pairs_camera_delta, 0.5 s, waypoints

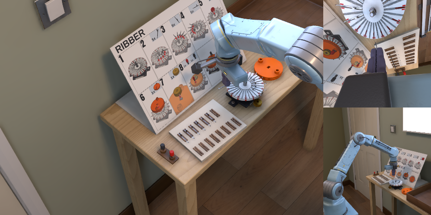R 193 -79 1398, 8 64 77, 46 66 -59, 0. Camera 1887, -8 -64 -77

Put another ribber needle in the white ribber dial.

position x=+26 y=-24 z=+32 rotation rx=+4.0 ry=+35.7 rz=+42.3 grip=-1
